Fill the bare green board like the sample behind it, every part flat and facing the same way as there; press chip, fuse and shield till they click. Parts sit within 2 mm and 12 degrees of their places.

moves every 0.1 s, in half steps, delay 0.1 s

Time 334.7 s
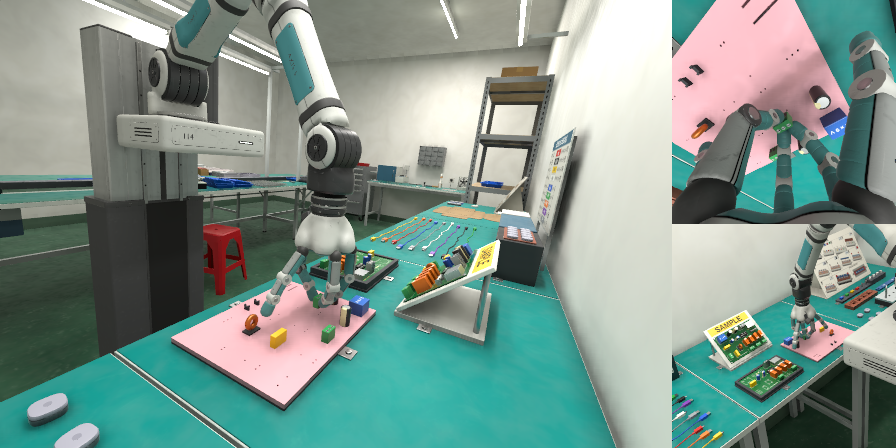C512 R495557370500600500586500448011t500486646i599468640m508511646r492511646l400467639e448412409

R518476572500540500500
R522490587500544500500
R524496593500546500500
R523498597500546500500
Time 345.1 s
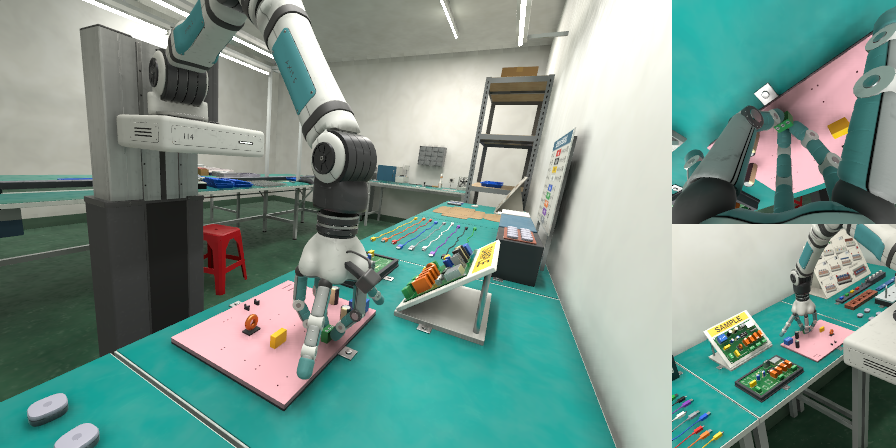C512 R499562351500600500413500550012t500487647i612463630m509512646r492512647l388463630e448425400

Ri495502505r502496499l505502504
Ri496501503m498496499l506502505
Ri495501504r502496498l506502505
R500494500i496501503l506502504
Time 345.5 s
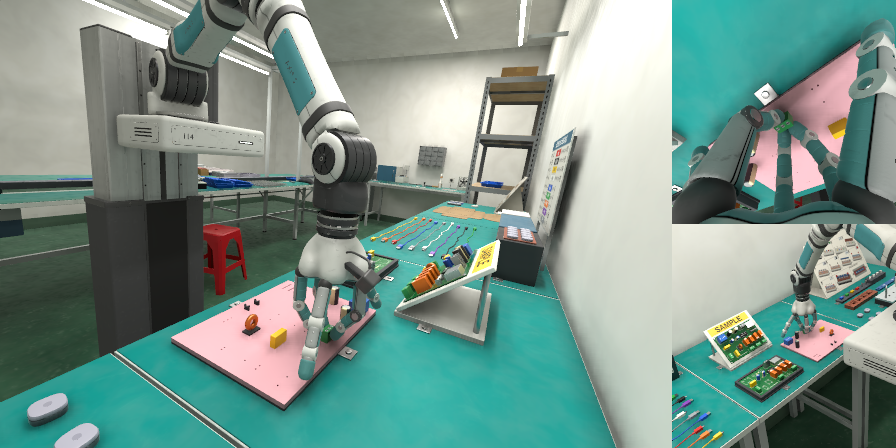C512 R499562351500600500413500550011t500487647i606466635m508512646r492511647l394466635e448425400

R500484500l503501502
R498470502500496500500
R498454504500492500500r501496498l503501501
R499448508500476500500i499501501
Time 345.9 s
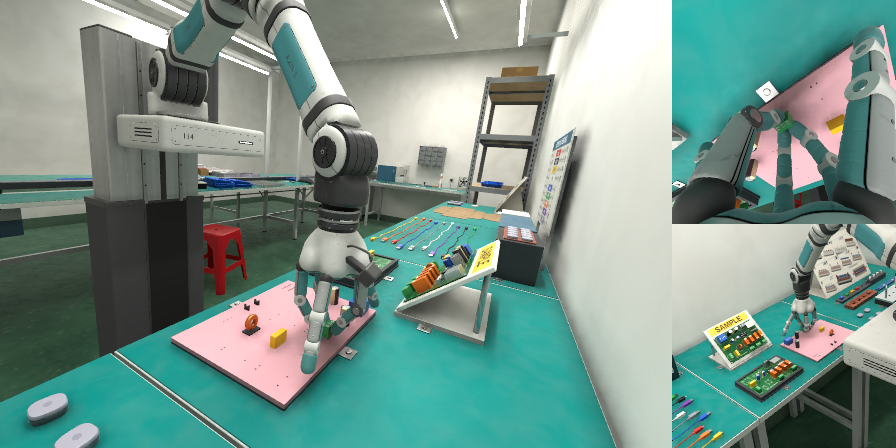C512 R499559351500600500413500549011t500487647i602467638m508511647r492511647l399468639e448423401

R498454518500448500500
R499468530500422500500
R499484540500406500500i500500499m499496498
R499494546500398500500
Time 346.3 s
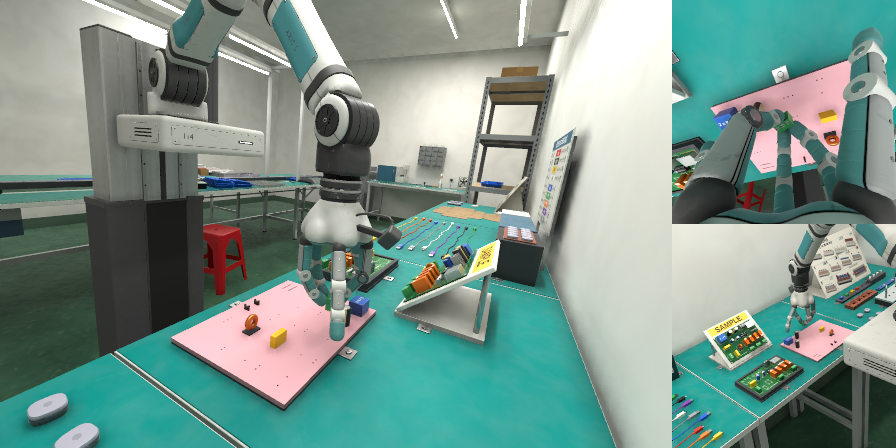C512 R499549355500600500401500513011t500487647i601467639m508511647r492511647l403469640e446415405

R497496546500396500500
R497498548502396500500i497501502
R497498548502396500500
R499498548500396500500
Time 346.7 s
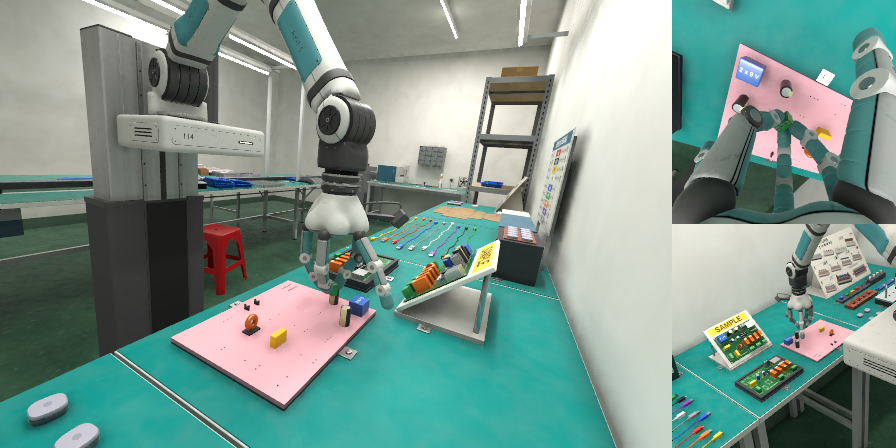C512 R499549365500600500421500439011t500487647i601467638m508511647r492511647l403469640e447410409

R499498546500396500500
R499498546500396500500
R497500548502398500500
R497498548502398500500
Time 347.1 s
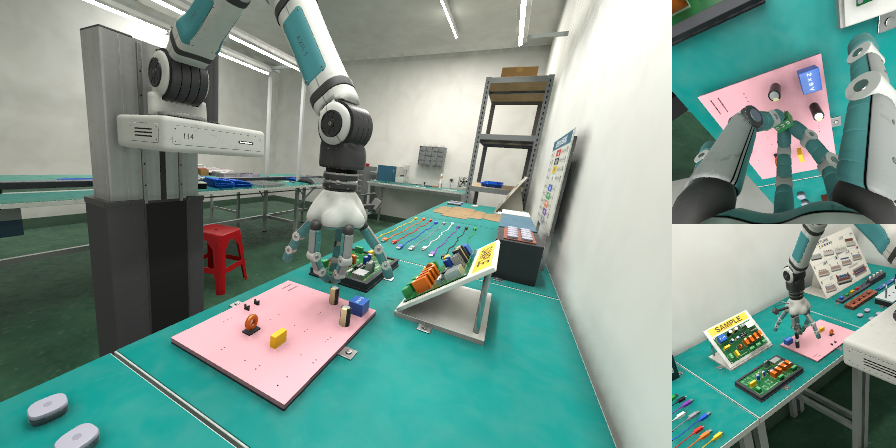C512 R499549375500600499489499401011t500487647i598469641m508511647r492511647l403469640e447407414

R497498546500396500500
R499498546500396500500
R499498546502396500500
R497498548502396500500
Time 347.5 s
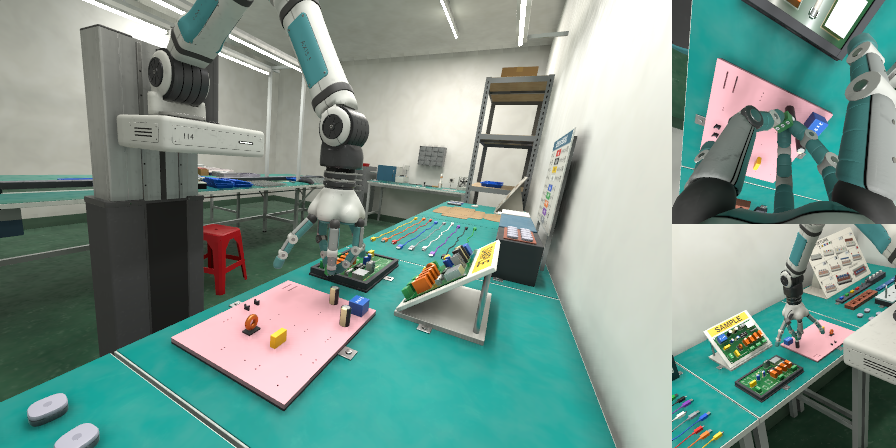C512 R499549386500600500563500423011t500487647i598469641m508511647r492511647l403469640e448404419

R497498546500398500500
R499498546500398500500m499496498r500495498
R499498548502396500500
R499498548502396500500
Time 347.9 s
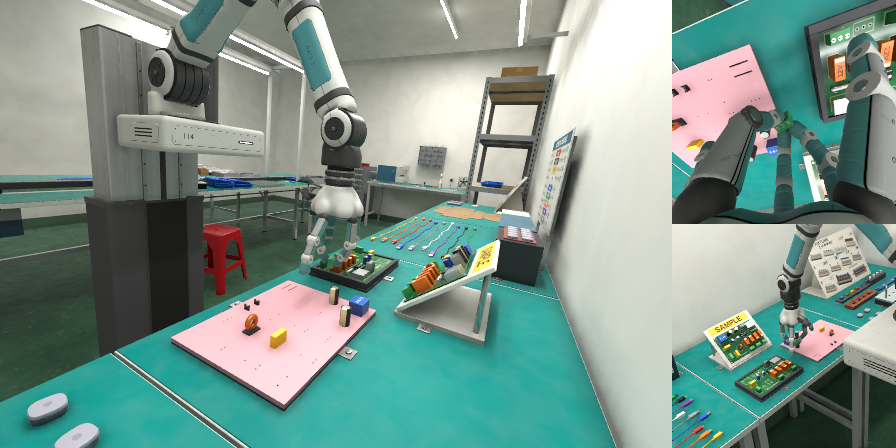C512 R498549397500600500600500491011t500487647i598469641m508511647r492511647l403469640e449401424

R497500546500396498500
R497498546500396498500
R497498546500396500500
R499498546500396500500
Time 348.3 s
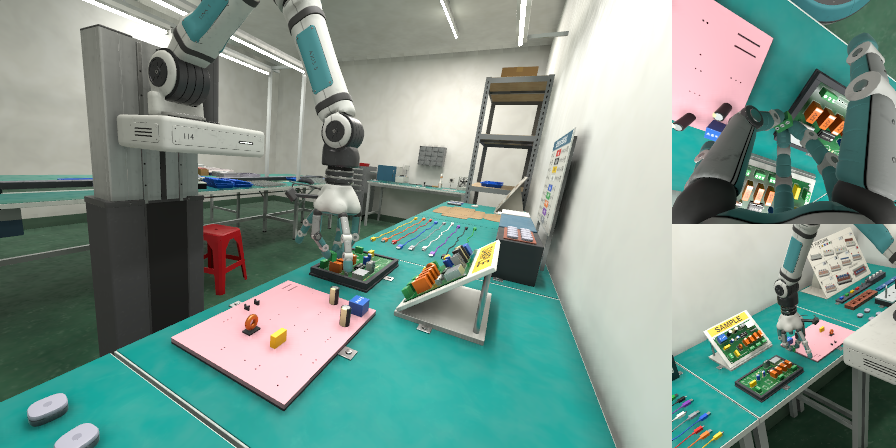C512 R498549407500600500575500566011t500487647i598469641m508511647r492511647l403469640e450399430

R497498548500396500500
R497498546500396500500
R497498546502396500500
R499502546502398500500
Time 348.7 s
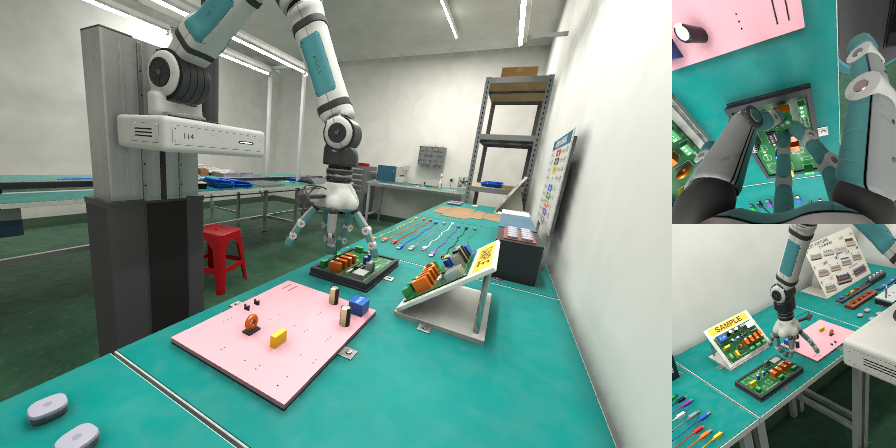C512 R498549418500600500505500600011t500487647i598469641m508511647r492511647l403469640e451398435

R497508546500398498500
R495516540500402498500
R496522532500412500500
R498526520500436500500
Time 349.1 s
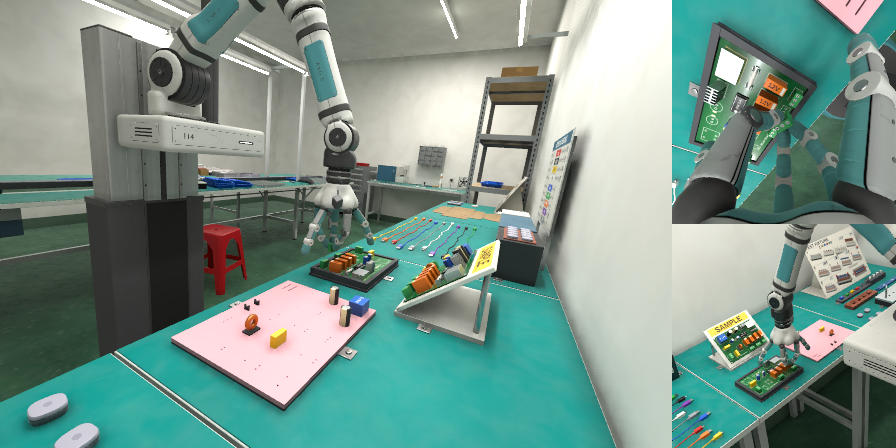C512 R498551428500600500433500575011t500487647i598469641m508511647r492511647l403469640e453398440

R499526510502466500500
R498520504502486500500
R498514500500496498500m500495498r501496498
R496506500
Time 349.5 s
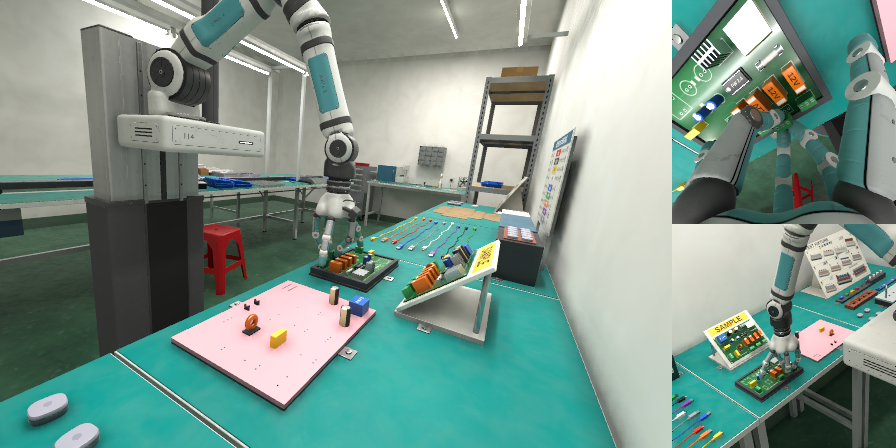C512 R498557431499600500413499549011t500487647i598469641m508511647r492511647l403469640e456402441

R496500500
hold
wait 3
R496498498
hold
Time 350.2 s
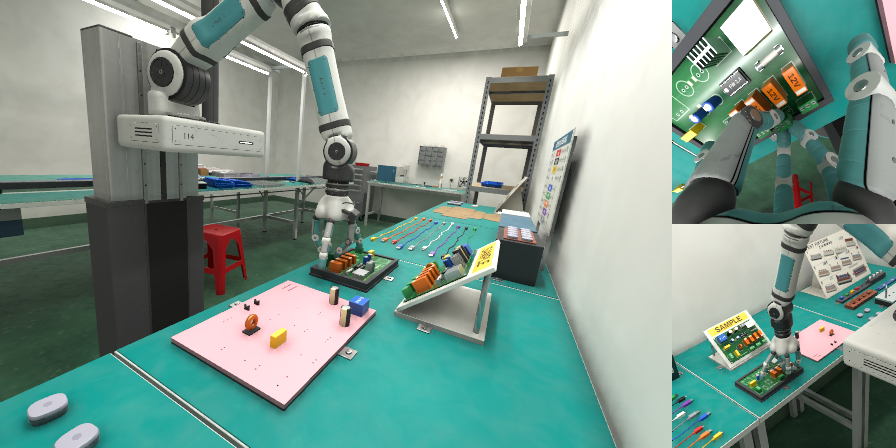C512 R498558431500600500413500549011t500487647i598469641m508511646r492511647l403469640e457402441

hold
hold
R498502500498500502500
R498504500
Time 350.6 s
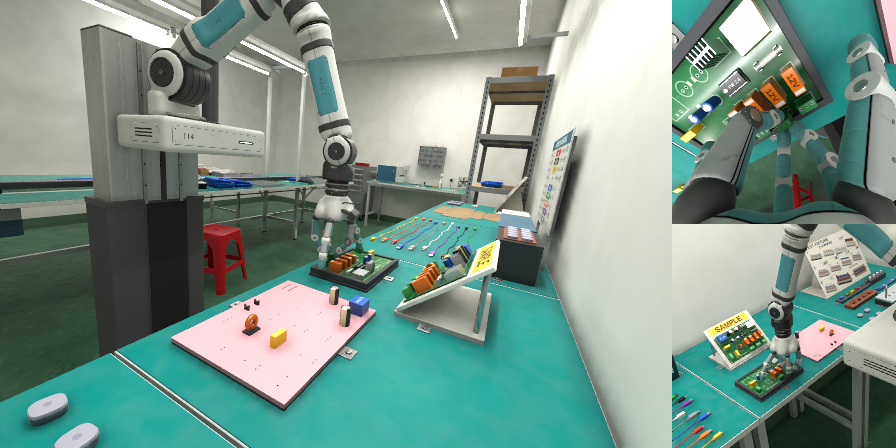C512 R498558431500600500413500549011t500487647i598469641m508511646r492511647l403469640e457402441

R498504500
R498504500
R498504500
R498504500
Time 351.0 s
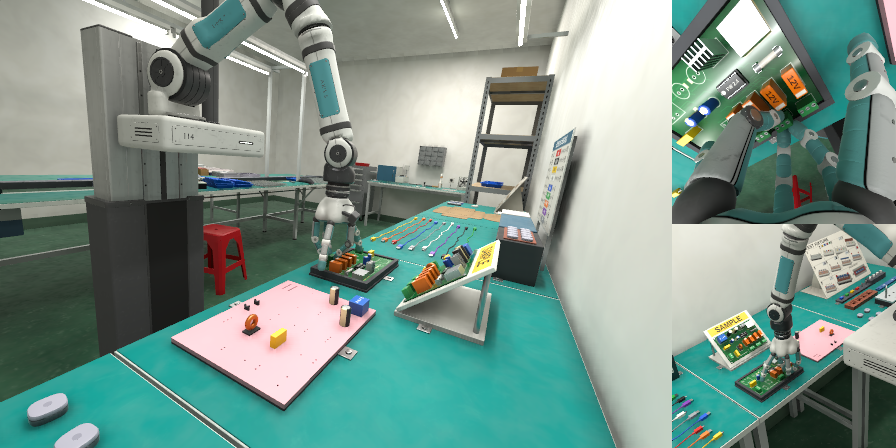C512 R498559431499600499413500549011t500487647i598469641m508511646r492511647l403469640e458403441

R498504500
R498504498
hold
hold
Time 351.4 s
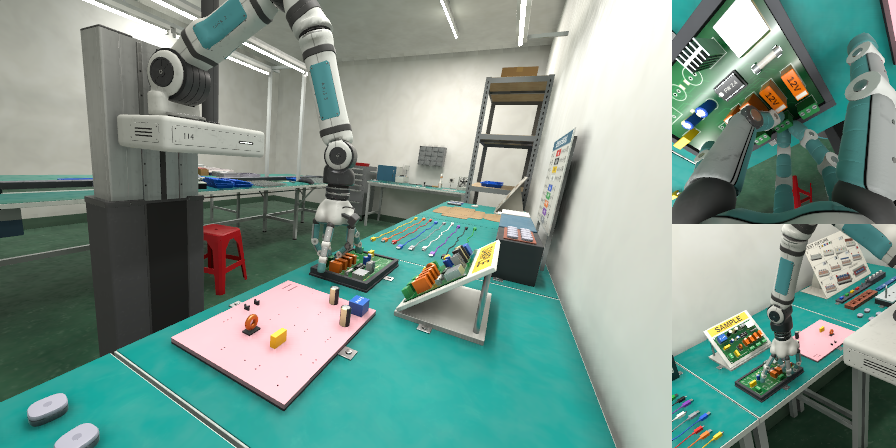C512 R498560431499600499413500549011t500487647i598469641m508511646r492511647l403469640e458404441

Rt500504498m500497498r500497499
Rt500502500m500499500r500499500
Rt500499500m500501500r500501500
Rm501500500
Rm501500500r499501500
Rt500499500m501501500
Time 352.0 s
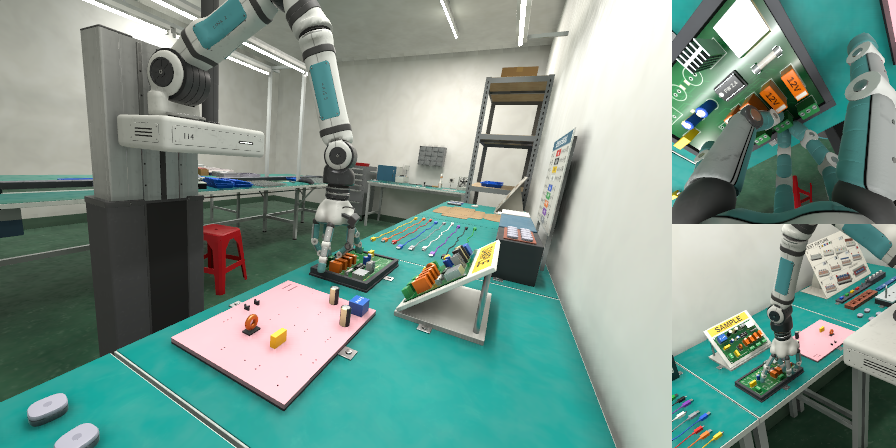C512 R498560431499600499413500549013t500486647i598469641m508512647r492512647l403469640e458404441

Rt500497500m503503500r497503500
Rt500495500m503504500r496504500
Rm502502500r496504500
Rt500498500
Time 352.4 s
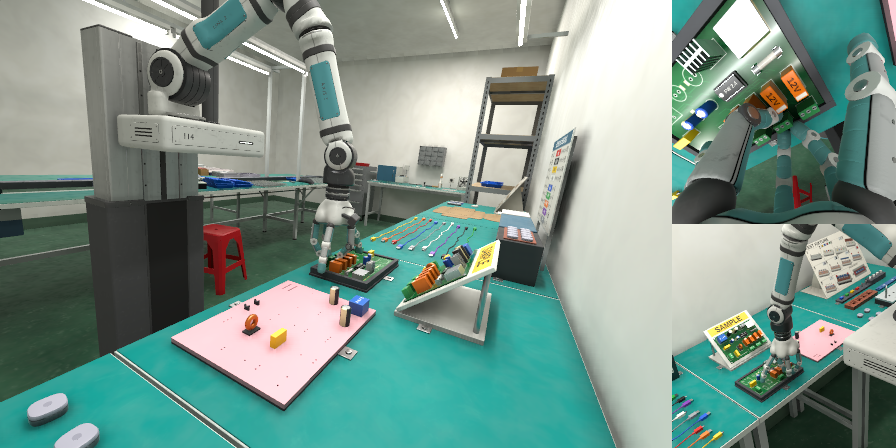C512 R498561430499600499413500549018t500483647i598469641m510514646r490514646l403469640e458405441

Rr499501500
hold
Rr501499500
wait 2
R498482500t500498499i507498495m501502500r499502500l493498496
R496462498502504498500i511496492l489496493
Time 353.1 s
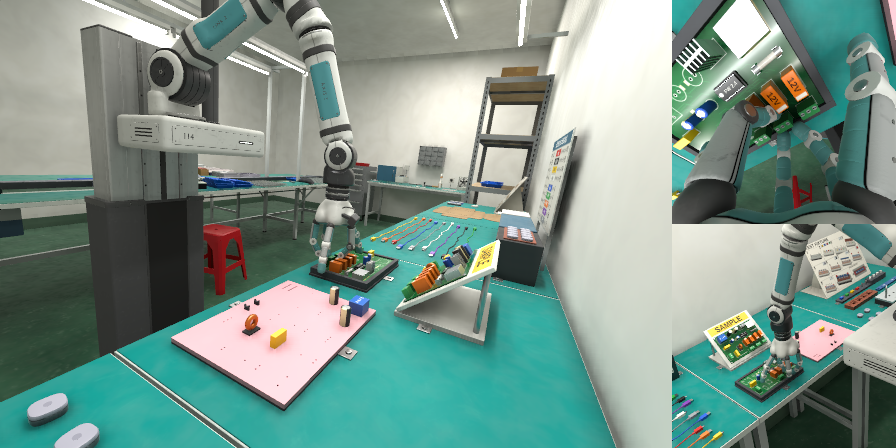C512 R498561430499600499413500549022t500481647i598469641m511515647r489515646l403469640e458405441

R497438490502516498500i512496491l488496492
R499424476500534500500i509497493l491497493
R501428456500560500500i506498495l495498495
R499444436500580500500
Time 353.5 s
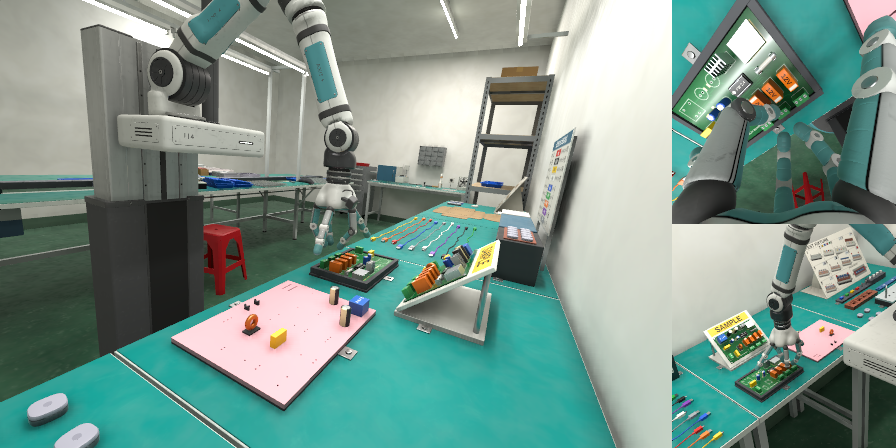C512 R498548428500600500421500561026t500479646i609465633m512516647r488517646l390464632e451396441

R501470422500590500500l497499497
R504490416500594500500l498499498
R504500414500596502500
R504504412500596500500l496499496
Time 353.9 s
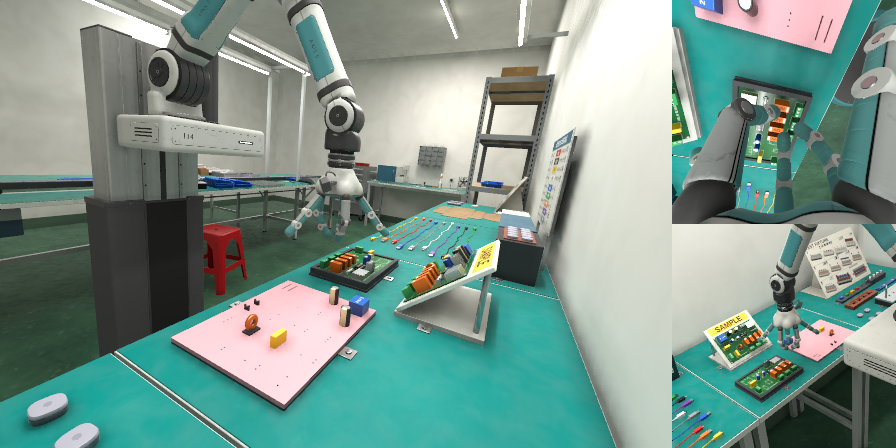C512 R499541412500600500475500597026t500479646i613464629m512517647r488517646l391464632e446394434

R502516414500594500500
R500532415500594500500l496499496
R501546420498592500500
R502550428498588500500
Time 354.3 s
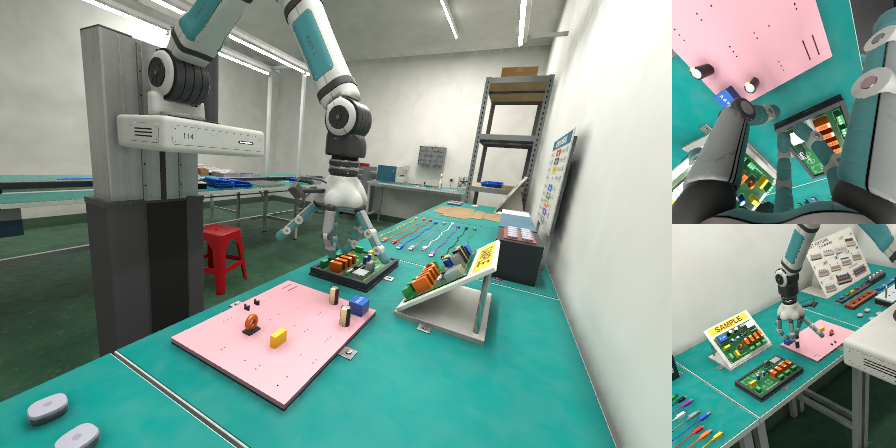C512 R500545393500600501547499588026t500479646i613464629m512517647r488517646l390464632e448400423

R502538450498568500500
R499524472498544500500
R497510488498522498500
hold
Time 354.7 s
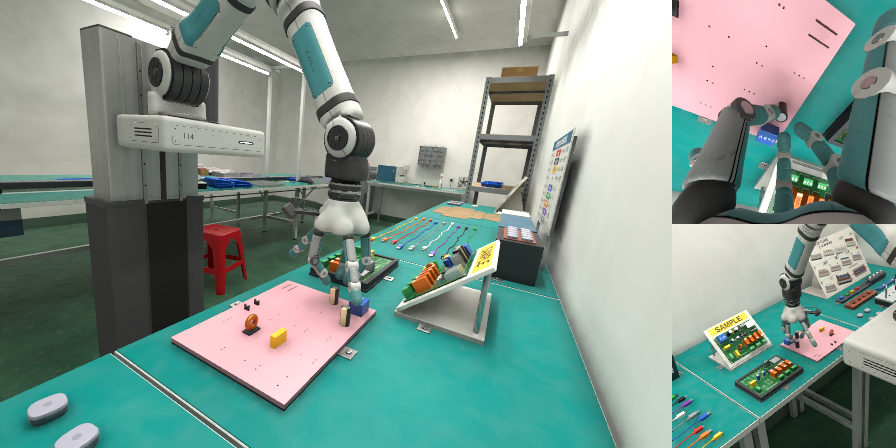C512 R501554381499600500585500553026t500479646i613464629m512517647r488517646l390464632e451409415

R498498500500500500500
hold
hold
hold
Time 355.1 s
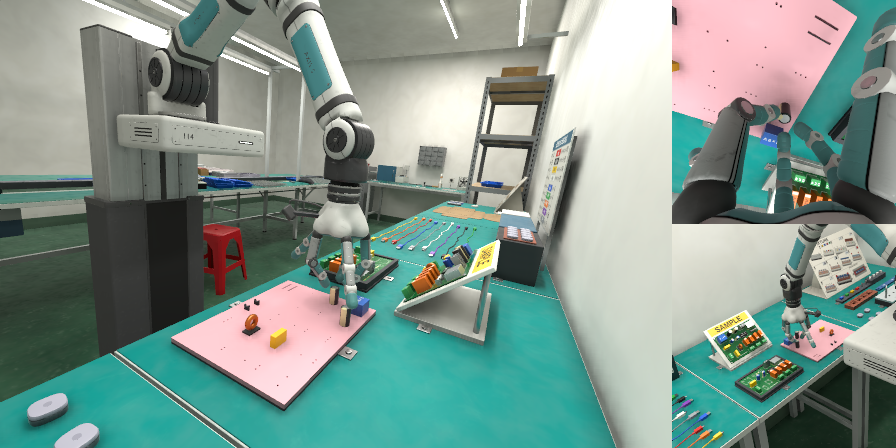C512 R501554380500600500586500550026t500479646i613464629m512517647r488517646l390464632e451410415

hold
R498510502
R496520502
R496522500500498500500
R498516500
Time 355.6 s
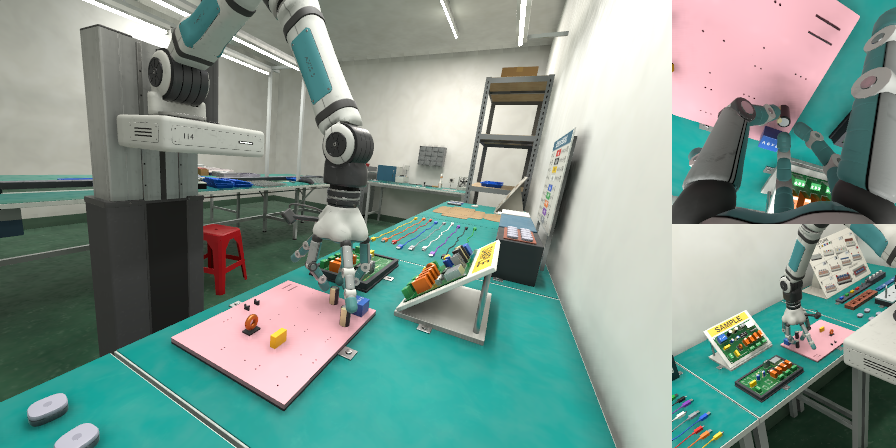C512 R501557381500600500586500551026t500479646i613464629m512517647r488517646l390464632e452411415

R498508500
hold
hold
hold
Rt500503500m498497500r502497500l497499497
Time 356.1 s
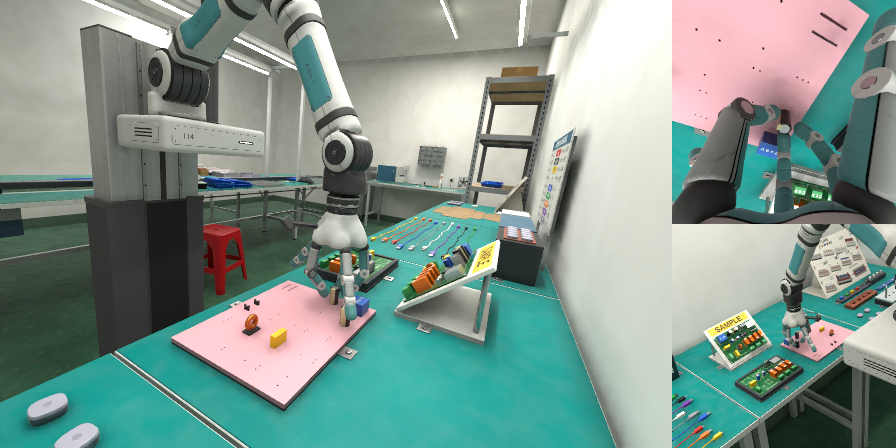C512 R501559380500600500586500551026t500479646i613464629m512517647r488517646l390464632e452413414

Rt500504500m497496500r503496500
Rt500504500
Rt500504500m497497500r503496500
Rt500503499m498498499r502498499l498499498
Rt500501500m499499500r501499500l497499497
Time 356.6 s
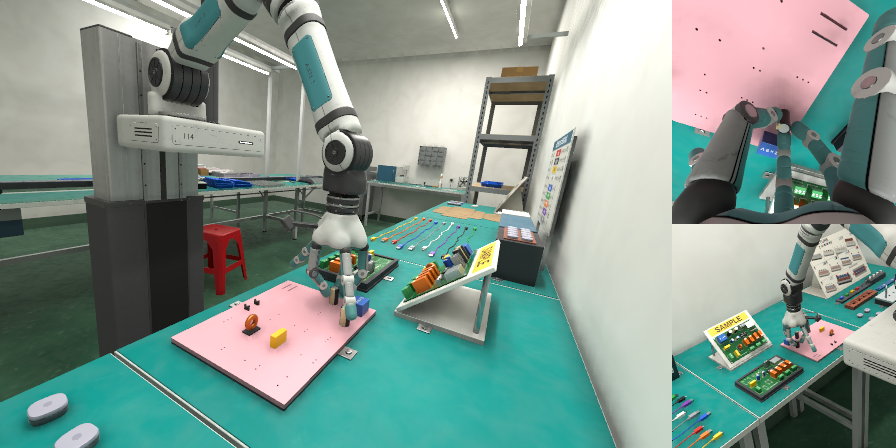C512 R501559380500600500586500551017t500483646i613464629m510513647r490513647l390464632e452413414

Rt500501499m499498499r501498499
Rt500504498i498501502m498496498r502496498l500500499
Ri495501504l502501502
Ri494502505l503501503
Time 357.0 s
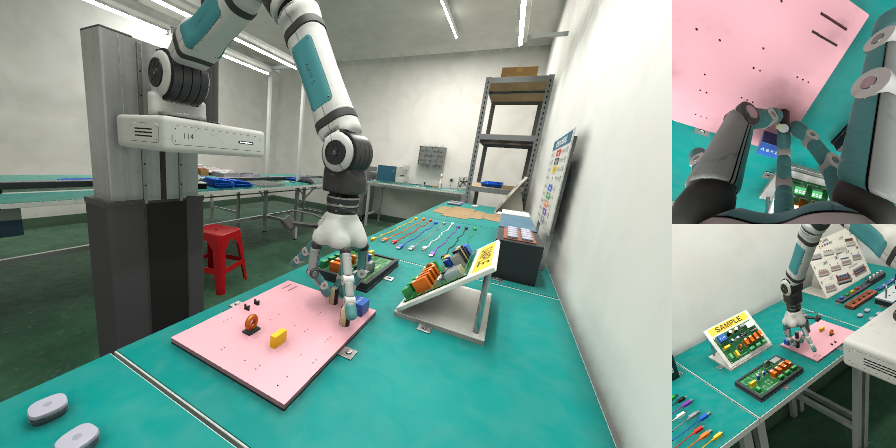C512 R501559380500600500586500551015t500484646i612464630m509512646r491512646l391465633e452413414

Ri494502505m498498498l502501502
Ri494502505l502501502
Ri494502505
R498492500
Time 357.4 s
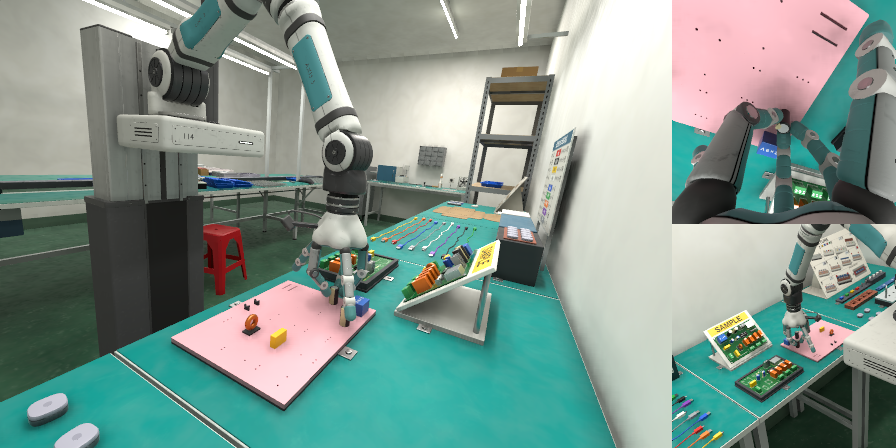C512 R501559380500600500586500551014t500484646i605466636m509512646r491512646l394466636e452413414

R498480500i498500501r503498498l501500501
R501462506
R504444515
R514444532i499501501m498498499
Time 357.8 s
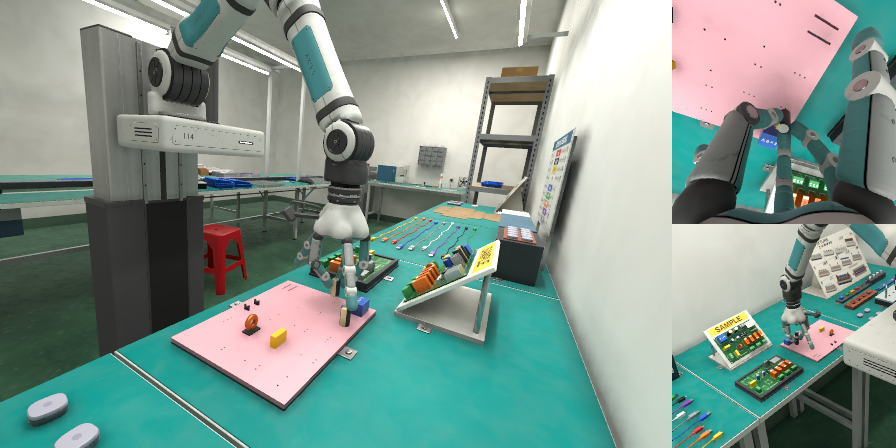C512 R501553381500600500586500551014t500484646i601467639m509512646r491512646l396466637e451410415

R525462549i497501502r502497499
R533480566
R540492573i499500500m498497499
R542496577i499500500r502497498
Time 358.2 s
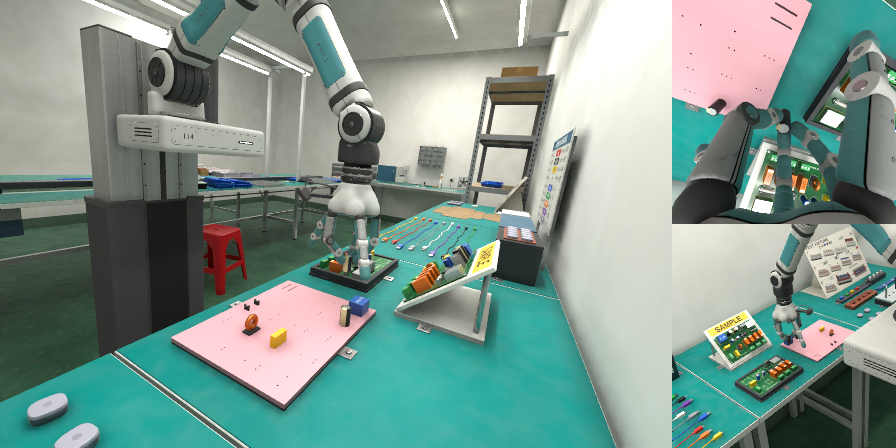C512 R508546393500600500586500551015t500485646i599468640m509512646r491512647l396466637e451404423

R541498579i499501501
R540498577
R540498577
R539502579
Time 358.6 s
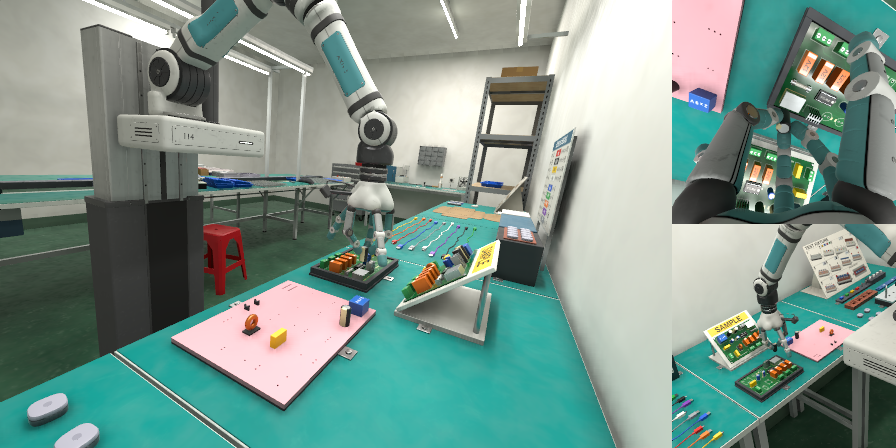C512 R517546411500600499586501551014t500484646i598468641m509512647r491512646l396466637e456405432

R539506579i500500499
R538518575
R536534569
R528538554502502498500
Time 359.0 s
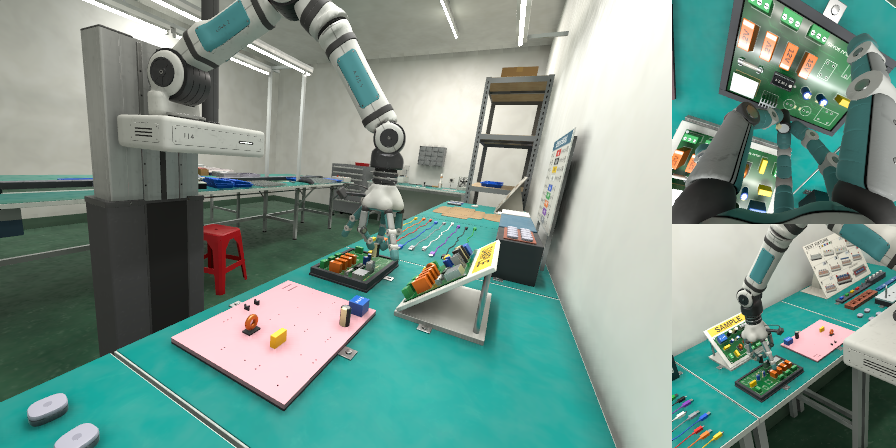C512 R526550428499600499586501551014t500484646i597469640m509512647r491512646l396466637e461408441

R518528534
R508514517
R499504508
hold
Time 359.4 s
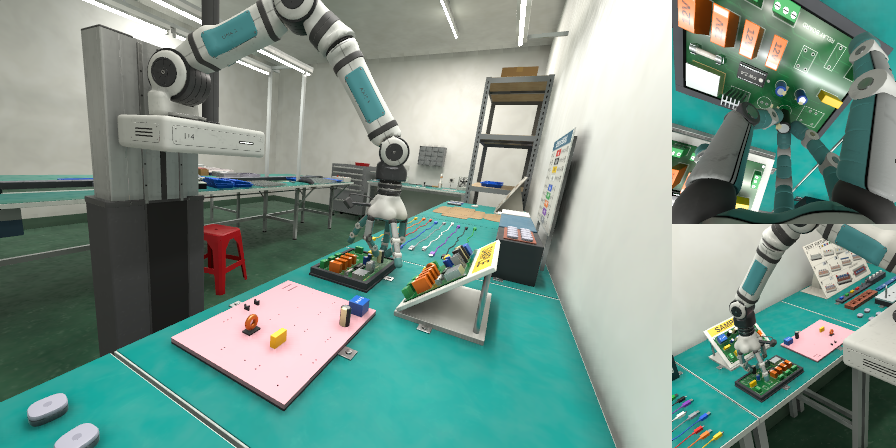C512 R530555435500600500586500551014t500484646i598468640m509512647r491512646l396466637e466414445

hold
hold
R498500498500498500500
R500504500498496502500
R500504500
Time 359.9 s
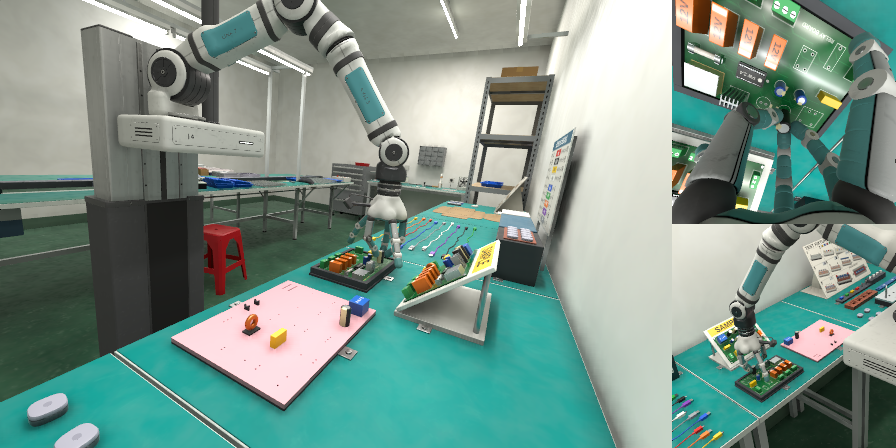C512 R530556435500600500586500551014t500484646i598468640m509512647r491512646l396466637e466414445

R498502500
R496502498
R496504500
R498504500
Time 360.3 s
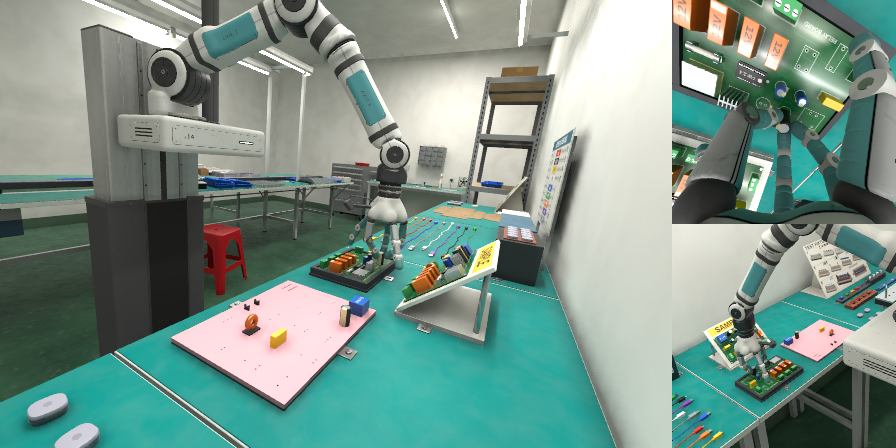C512 R530557435499600499585501552014t500484646i598468640m509512647r491512646l396466637e466415446

R498504500
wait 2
Rt500503499i499500501m498498499r501498499
Rt500501500i500500501m499499500r500499500
Rt500499500i500500499m500501500r500501500
Ri500500499m501501500r500501500
